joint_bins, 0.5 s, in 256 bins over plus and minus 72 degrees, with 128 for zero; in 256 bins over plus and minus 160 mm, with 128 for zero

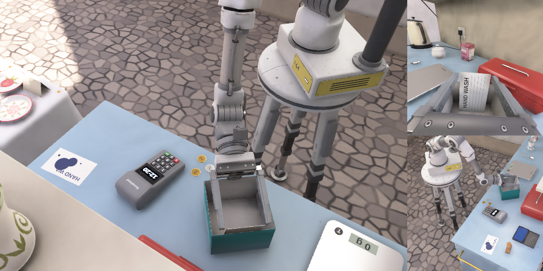R joints -27 52 14 111 126 56 7, 392 504 971, 10 96 -24, 99 -11 0, 80. Torso joints 331. Camera 540 786 1593, -15 -63 -76, -97 23 0

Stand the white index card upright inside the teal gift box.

137 107 128 144 119 129 137 254 128
